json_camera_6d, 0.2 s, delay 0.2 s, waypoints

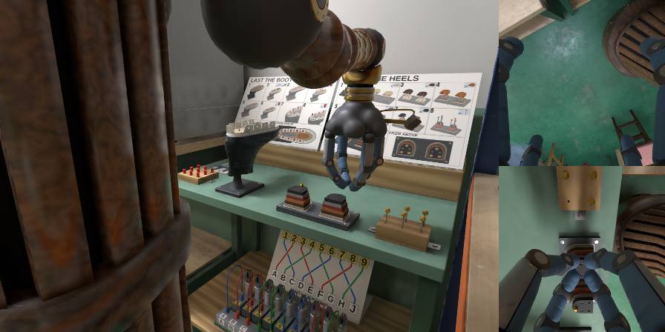R 232 35 673, 0 96 27, -99 3 -13, 16, tips 0 -18 179, 18 0 179, 0 18 179, -18 0 179. L -452 -175 795, 0 96 27, 95 8 -29, 195, tips 0 110 179, 110 0 179, 0 -110 179, -110 0 179. Base. Camera 321, 0 -96 -27
{"right": {"position": [0.232, 0.035, 0.673], "rotation": [0.133, 0.269, -0.954, -0.991, 0.034, -0.129], "gripper": 0.016, "thumb": [0.000, -0.018, 0.179], "index": [0.018, 0.000, 0.179], "middle": [0.000, 0.018, 0.179], "ring": [-0.018, 0.000, 0.179]}, "left": {"position": [-0.452, -0.175, 0.795], "rotation": [0.298, -0.259, 0.919, 0.955, 0.078, -0.288], "gripper": 0.195, "thumb": [0.000, 0.110, 0.179], "index": [0.110, 0.000, 0.179], "middle": [0.000, -0.110, 0.179], "ring": [-0.110, 0.000, 0.179]}, "base": [0.000, 0.000, 0.000]}

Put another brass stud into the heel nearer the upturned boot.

{"right": {"position": [0.290, 0.062, 0.617], "rotation": [0.132, 0.265, -0.955, -0.991, 0.042, -0.126], "gripper": 0.017, "thumb": [0.000, -0.018, 0.179], "index": [0.019, 0.000, 0.179], "middle": [0.000, 0.018, 0.179], "ring": [-0.018, 0.000, 0.179]}, "left": {"position": [-0.452, -0.175, 0.795], "rotation": [0.296, -0.255, 0.920, 0.955, 0.080, -0.286], "gripper": 0.195, "thumb": [0.000, 0.110, 0.179], "index": [0.110, 0.000, 0.179], "middle": [0.000, -0.110, 0.179], "ring": [-0.110, 0.000, 0.179]}, "base": [0.000, 0.000, 0.000]}
